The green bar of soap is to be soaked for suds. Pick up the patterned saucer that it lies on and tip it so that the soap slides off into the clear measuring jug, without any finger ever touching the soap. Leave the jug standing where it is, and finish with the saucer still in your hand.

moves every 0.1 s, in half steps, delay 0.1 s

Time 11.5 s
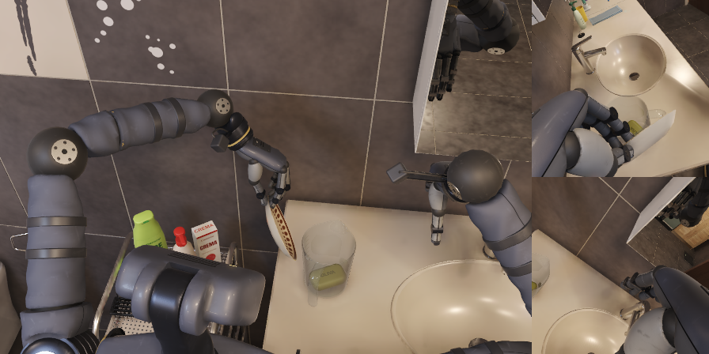C545 R569693420500600500513500599096t515488623i521606624m504606625r487607622l472604602e608700356 L496724456498596471400499502000t516460624i525447625m504447624r488448621l473449609e411663426

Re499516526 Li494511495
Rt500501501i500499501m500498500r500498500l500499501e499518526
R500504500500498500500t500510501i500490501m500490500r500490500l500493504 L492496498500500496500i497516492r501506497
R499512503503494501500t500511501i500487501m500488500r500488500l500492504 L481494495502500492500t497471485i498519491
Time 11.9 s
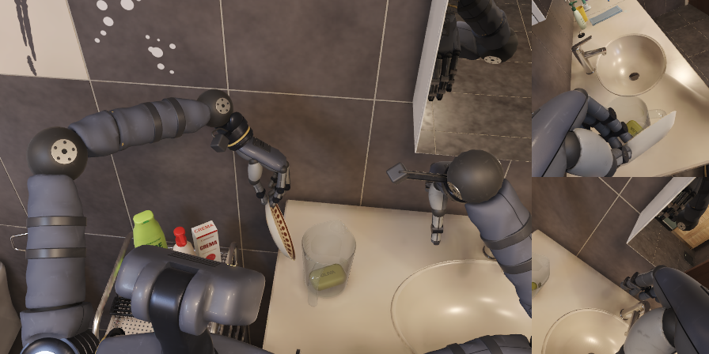C545 R569693421500600500513500599096t515489623i521604625m504605625r487605622l472604603e607703361 L496724456499596471400499502000t513460624i521445625m504447624r488448621l473449609e411663426

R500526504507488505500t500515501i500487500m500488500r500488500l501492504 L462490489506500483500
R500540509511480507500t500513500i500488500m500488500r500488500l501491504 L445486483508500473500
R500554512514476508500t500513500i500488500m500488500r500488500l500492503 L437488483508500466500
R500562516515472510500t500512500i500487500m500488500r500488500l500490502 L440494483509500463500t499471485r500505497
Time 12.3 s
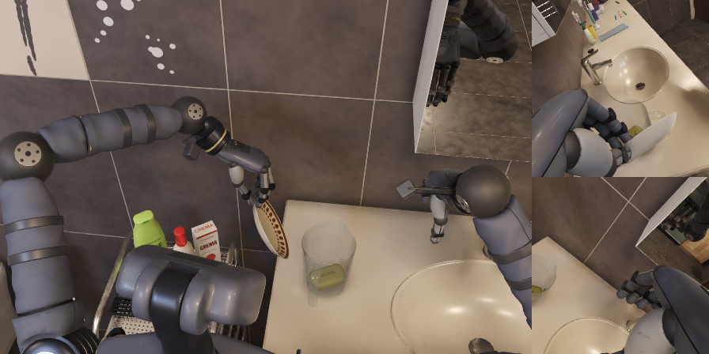C545 R569700423496600506502494600066t515506624i521587625m504589625r488589622l473592608e609707354 L488722453513596476401514502000t512460624i521446625m504447624r489448621l473449609e397664425

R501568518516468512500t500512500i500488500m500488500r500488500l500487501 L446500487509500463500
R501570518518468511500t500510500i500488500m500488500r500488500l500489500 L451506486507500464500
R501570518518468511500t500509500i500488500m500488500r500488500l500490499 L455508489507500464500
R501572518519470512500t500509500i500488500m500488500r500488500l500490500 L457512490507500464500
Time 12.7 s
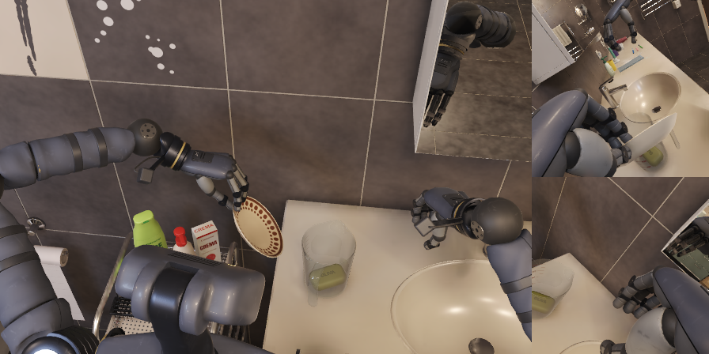C545 R568715427486598515480482596038t515520624i521571625m504574625r488574622l472578610e608710334 L477722451539590482409541504000t513460623i521446625m504447624r488448620l473449609e374675421

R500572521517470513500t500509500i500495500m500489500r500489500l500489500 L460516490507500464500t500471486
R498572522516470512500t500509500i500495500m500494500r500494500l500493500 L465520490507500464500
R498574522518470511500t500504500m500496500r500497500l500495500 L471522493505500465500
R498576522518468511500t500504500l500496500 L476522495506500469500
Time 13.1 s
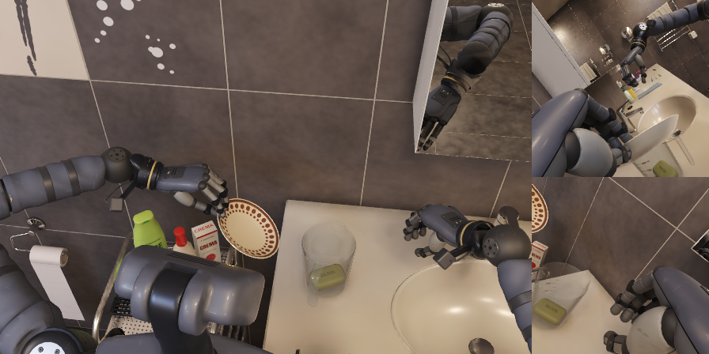C545 R567730431473594522461468586017t515530625i521562626m504562626r488562622l472566609e607710325 L470725449562577487423563507000t513460624i521446625m504447624r488448620l473449609e358692417

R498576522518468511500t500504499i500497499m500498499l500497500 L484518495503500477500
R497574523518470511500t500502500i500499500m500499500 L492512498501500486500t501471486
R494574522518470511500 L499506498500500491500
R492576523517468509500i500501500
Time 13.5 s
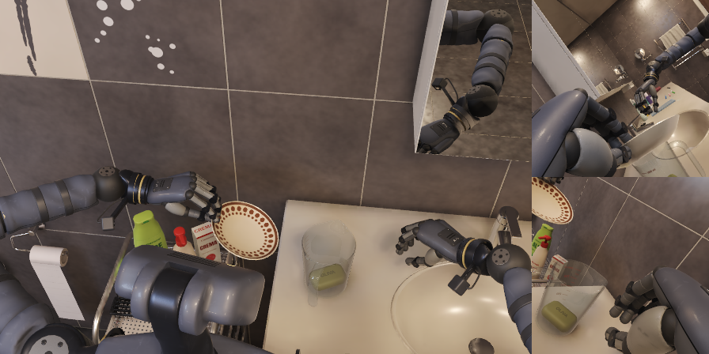C545 R566746436460588526446454571012t515533624i521560625m504560625r488562622l472563609e608712329 L467728448573567489433574508000t513460624i521446625m504447624r488448620l473449609e353704414

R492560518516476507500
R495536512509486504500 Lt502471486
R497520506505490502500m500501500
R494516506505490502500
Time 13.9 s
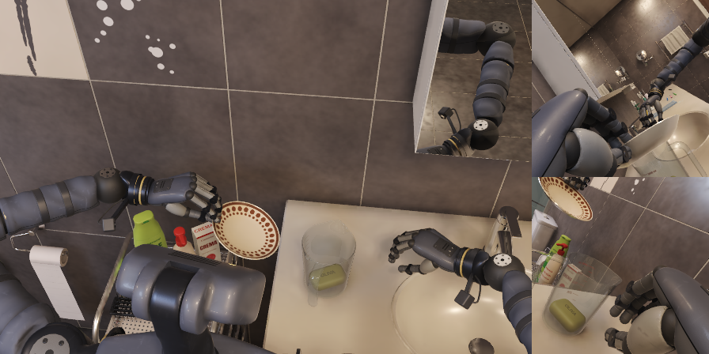C545 R565757440451583526439446558012t515533625i521560625m504560626r488561622l472563609e609714339 L468728448574567489434575508000t513460624i521446625m504447624r488448620l473449609e352705414

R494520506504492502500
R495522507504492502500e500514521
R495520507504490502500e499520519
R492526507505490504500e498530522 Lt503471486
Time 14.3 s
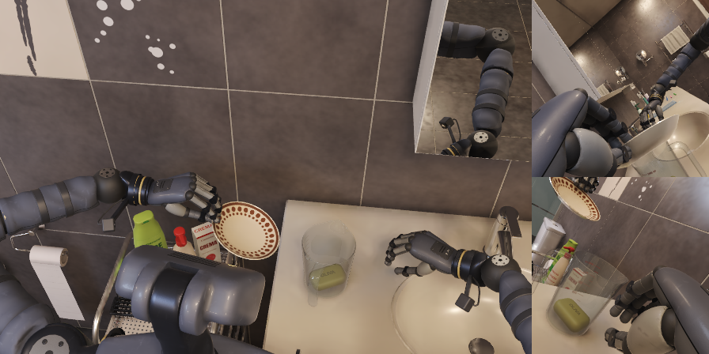C545 R563762442448581526436443551013t515533625i521560625m504561626r488561622l472563609e609716343 L468728448574567489434574508000t513460624i521446625m504447624r488448620l473449609e352705414

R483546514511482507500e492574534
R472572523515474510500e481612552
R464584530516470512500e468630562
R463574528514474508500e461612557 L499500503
